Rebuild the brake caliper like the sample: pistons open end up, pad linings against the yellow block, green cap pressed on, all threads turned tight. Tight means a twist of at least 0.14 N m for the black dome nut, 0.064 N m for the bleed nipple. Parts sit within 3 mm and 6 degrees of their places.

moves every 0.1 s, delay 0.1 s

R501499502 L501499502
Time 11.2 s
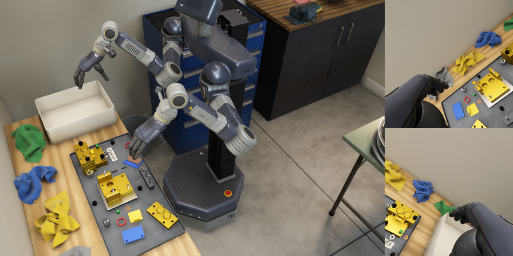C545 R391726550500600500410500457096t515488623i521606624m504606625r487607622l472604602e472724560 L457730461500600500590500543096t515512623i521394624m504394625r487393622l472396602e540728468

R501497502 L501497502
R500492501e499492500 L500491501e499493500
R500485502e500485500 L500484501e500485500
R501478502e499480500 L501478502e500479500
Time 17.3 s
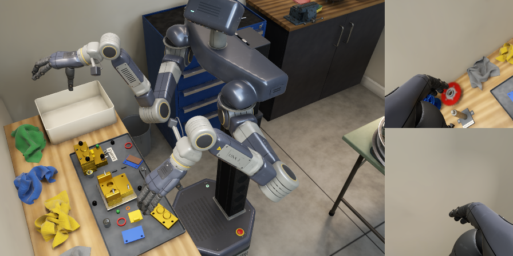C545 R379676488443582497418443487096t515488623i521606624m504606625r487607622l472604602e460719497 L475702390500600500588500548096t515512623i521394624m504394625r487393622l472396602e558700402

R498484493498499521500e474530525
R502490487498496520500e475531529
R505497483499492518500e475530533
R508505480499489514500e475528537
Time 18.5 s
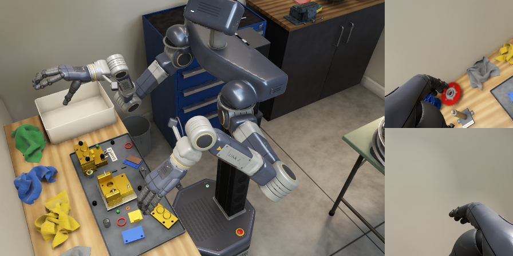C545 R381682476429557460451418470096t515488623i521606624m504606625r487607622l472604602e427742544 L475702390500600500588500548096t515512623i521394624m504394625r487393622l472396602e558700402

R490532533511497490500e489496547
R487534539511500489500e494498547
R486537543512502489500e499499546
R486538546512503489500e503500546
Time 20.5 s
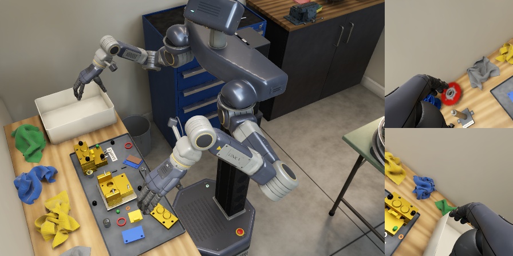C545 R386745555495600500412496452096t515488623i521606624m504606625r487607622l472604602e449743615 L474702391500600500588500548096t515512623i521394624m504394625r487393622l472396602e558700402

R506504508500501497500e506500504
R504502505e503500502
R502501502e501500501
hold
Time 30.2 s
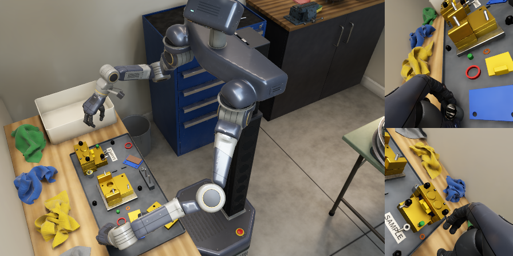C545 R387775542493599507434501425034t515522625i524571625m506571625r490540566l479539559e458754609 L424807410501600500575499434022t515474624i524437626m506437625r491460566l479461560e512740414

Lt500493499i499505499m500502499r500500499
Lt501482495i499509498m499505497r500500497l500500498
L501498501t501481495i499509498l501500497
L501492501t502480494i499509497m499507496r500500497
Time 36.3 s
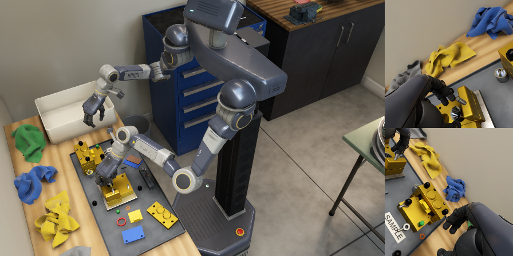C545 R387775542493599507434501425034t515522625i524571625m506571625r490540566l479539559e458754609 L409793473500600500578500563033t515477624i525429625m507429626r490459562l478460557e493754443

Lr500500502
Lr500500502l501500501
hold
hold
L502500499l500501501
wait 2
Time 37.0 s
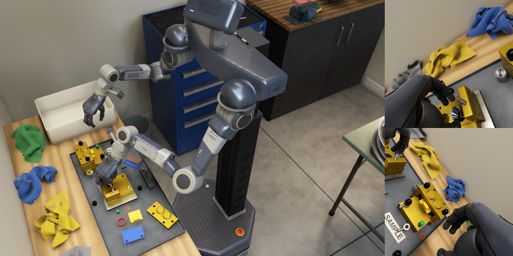C545 R387775542493599507434501425034t515522625i524571625m506571625r490540566l479539559e458754609 L409794473500600500578500563033t515477624i524429626m507429626r490459565l479460559e493754443

hold
Lt500492500i500509500m500509500
Lt500488500i500513500m500513500
Lt500488500i500513500m500513500
Lt500496500i499507500m500506500
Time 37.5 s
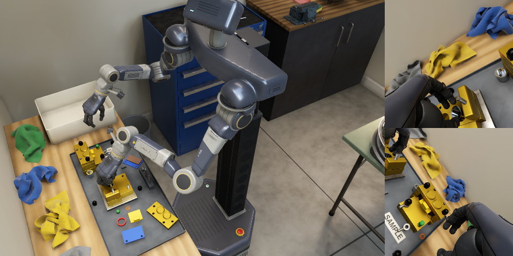C545 R387775542493599507434501425034t515522625i524571625m506571625r490540566l479539559e458754609 L409794473500600500578500563016t515469625i524438626m507438626r490460566l478461560e493754443

Lt500496500m500503500
Lt500498499i499503499m499503499
L501501499t500491497i499505498m499505497r500500498l501500498
L501505499t500498500i501500500m500500499r500500501l501500500
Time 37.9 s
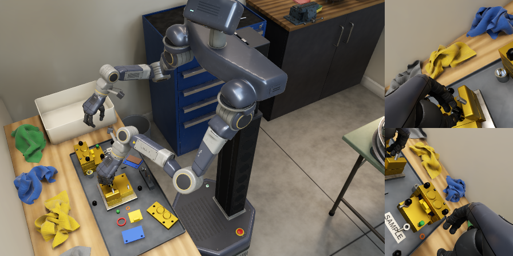C545 R387775542493599507434501425034t515522625i524571625m506571625r490540566l479539559e458754609 L409794473500600500578500563005t515464624i523444625m506444625r490460566l478461560e493754443

L501508500m500499501r500500501
L501508500i501497501l500500501
L502509500m500499501
L502510500500500499500t499502501
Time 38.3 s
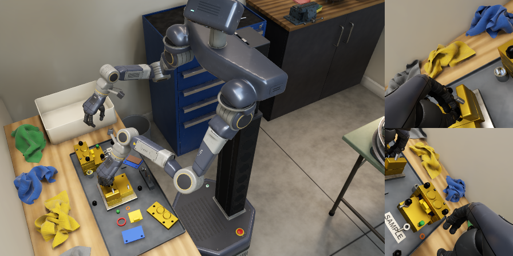C545 R387775542493599507434500425034t515522625i524571625m506571625r490540566l479539559e458754609 L409796473499600500578501562002t516461624i524445625m506444625r490460566l479461560e494755443

L502510500t499503501i500497501
L502511499
L502512499t499504501
Lm500499500
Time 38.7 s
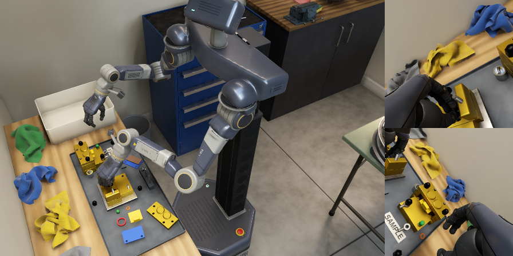C545 R388775542492599507434500425034t515522625i524571625m506571625r490540566l479539559e458754609 L409797473499600500578501562002t515461624i523444625m506444625r490460566l479461560e494755443

Lt499505501m501498500
Li501497501
Lt500506502i501496501
L503508499t500512502i501489501m500493501
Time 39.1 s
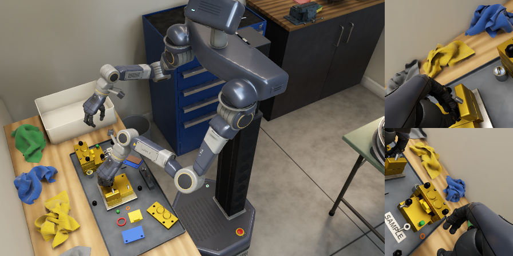C545 R388775542493599507434500425034t515522625i524571625m506571625r490540566l479539559e457754609 L409797473499600500578501562003t515462624i523445625m507443625r490460566l479461560e494755443

L503502499t500514502i501487501m500492501
L503494500t499516501i500491500m499494500
L503486501t499514501i500500499m499498500
L504474498t500499500i500504500m500501500e495492493
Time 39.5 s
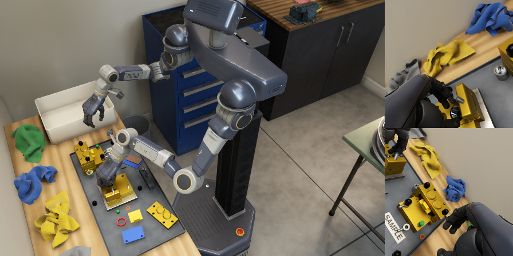C545 R387776542493599507434501425034t515522625i524571625m506571625r490540566l479539559e457754609 L409795472501600500578499563025t515475625i524433626m506435625r490460566l479461560e494755443

L508467493t500494499
R502500495500500501500 L514468485500501500500t500493499i500502500
R501501488501500502500e493498497 L522473475500503500500m500501500
R500502477503500503500 L530481465500503500500t500498500
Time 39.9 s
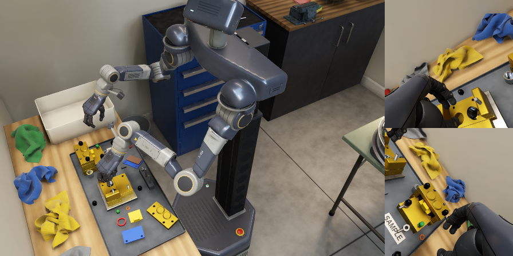C545 R387775540492599507433500425034t515522625i524571625m506571625r490540566l479539559e457754608 L413782468500600500579500561019t515471624i524437626m507436626r490460566l479461560e494753439

R499504465504500505500 L537489457500503500500e543510480
R499506454505500506500 L541495453500504500500e551512483
R498507446506500507500 L542498452500504500500e555512490
R498508442507500508500 L541498452500504499500e555510496
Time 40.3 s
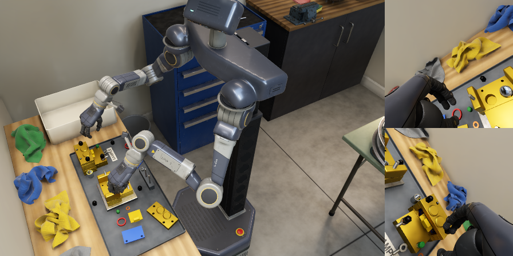C545 R386778524485598514434501425034t515522625i524571625m506571625r490540566l479539559e448754602 L429778449499600500582501557017t515469625i524437625m507437626r490460566l479461560e513757431

R498508441507500509500 L541498452500504499500e553508502
R497510446506500508500 L542499452500503500500e551506506
R498512454505500507500 L542499452500503500500e547503507
R499513466503500506500 L540498454499503499500e540499507
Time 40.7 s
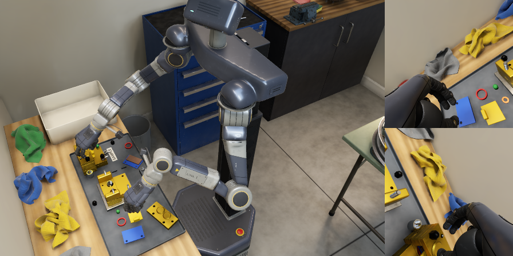C545 R383782499474593525433501425034t515522625i524571625m506571625r490540566l479539559e433751583 L447777428499600500585500552017t515469625i524437625m507437626r490460566l479461560e537761432

R499513481502500503500 L537498459499503499500e533496506
R499510493 L530499468500503500500
R500505499 L520499478
L511499488
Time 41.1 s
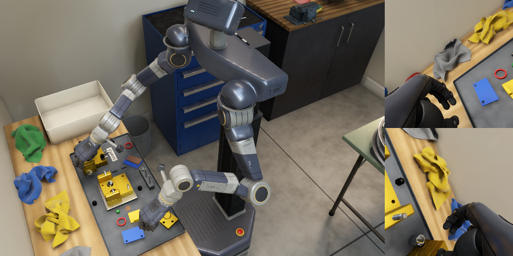C545 R383787491470591528433501425034t515522625i524571625m506571625r490540566l479539559e430750573 L462777411499600500588500548017t515469625i524437625m507437626r490460566l479461560e553761435

L504499496
hold
hold
hold
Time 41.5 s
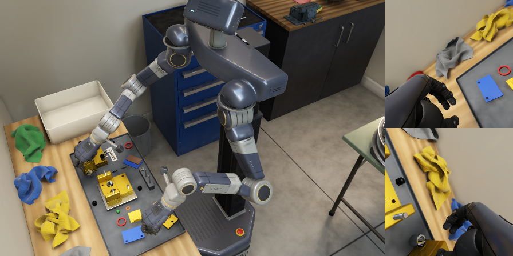C545 R383787491470591527433501425034t515522625i524571625m506571625r490540566l479539559e430750574 L463777409500600500588500548017t515469625i524437625m507437626r490460566l479461560e555760436

hold
hold
L501499502
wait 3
Lt500501500i500498501m500501499
Lt500510502i499487503m499507494
Lt500525502i498472502m498519476
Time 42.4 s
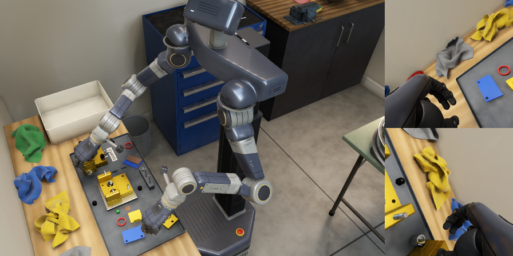C545 R383787491470591527433501425034t515522625i524571625m506571625r490540566l479539559e430750574 L463776409500600500588500548017t515469625i524437625m507437625r490460566l479461560e555761436

Lt500536500i495464499m499519460
Lt500534497i492470496m500509461
Li494483496m501502476
Li496494497m501501490
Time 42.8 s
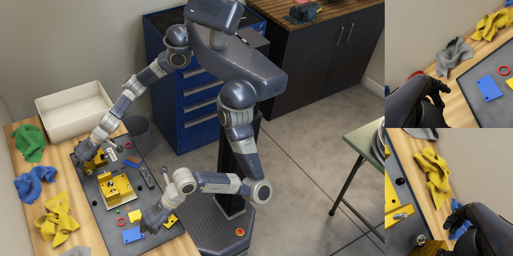C545 R383787491470591527433501425034t515522625i524571625m506571625r490540566l479539559e430750574 L463776409500600500588500548058t515502626i519401626m505457587r490460566l479461560e555761436

Lm501501494
hold
Lm500499497
Li500499500
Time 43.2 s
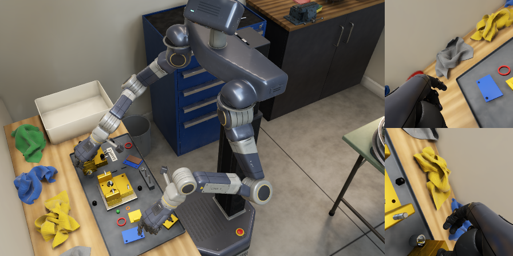C545 R383787491470591527433501425034t515522625i524571625m506571625r490540566l479539559e430750574 L463776409500600500588500548071t515512623i516395623m506457575r490460566l479461560e555761436

hold
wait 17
Li501500500m500500504
Li504500501m499495523
Li506500501m499472544
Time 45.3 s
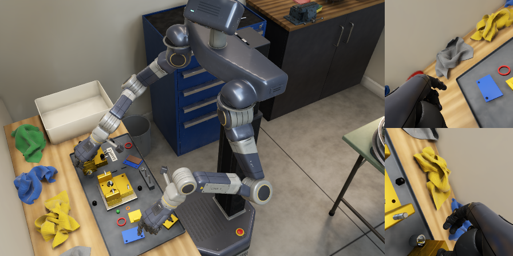C545 R383787491470591527433501425034t515522625i524571625m506571625r490540566l479539559e430750574 L463776409500600500588500548072t515512623i516394623m506457576r490460566l479461560e555761436

Li507500501m500448545
Lm501447528
Lm501461508
Lm501481500
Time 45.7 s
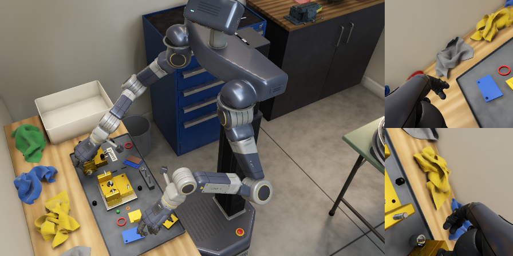C545 R383787491470591527433501425034t515522625i524571625m506571625r490540566l479539559e430750574 L463776409500600500588500548096t515512623i523395624m506406626r490460566l479461560e555761436

hold
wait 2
Rt500498500i499503501m500499499
Rt500490501i498513502m499487492
Rt500477501i496524501m499476475
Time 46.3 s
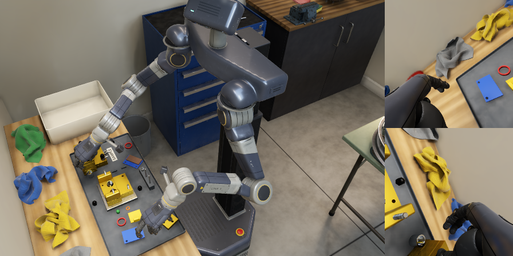C545 R383787491470591527433501425034t515522625i524572626m506571625r490540566l479539559e430750574 L463776409500600500588500548096t515512623i524395625m506394625r490460566l479461560e555761436

Rt501471499i495526499m500477461
Rt500475497i494522496m501485463
Ri495512496m501495477
Rt500493498m501499488
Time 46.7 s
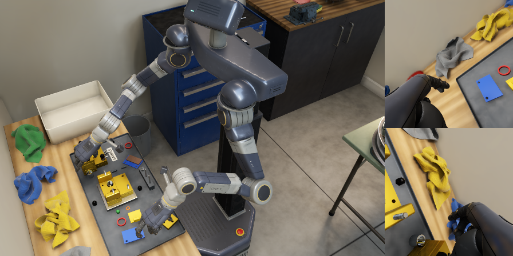C545 R383787491470591527433501425063t515495625i518601626m505545587r490540566l479539559e430750574 L463776409500600500588500548096t515512623i524395625m506394625r490460566l479461560e555761436

Rm500500494
Rm500500496
hold
R502500503499498500500t500514501i500492500 L497500504t500487502i500509501m500509500
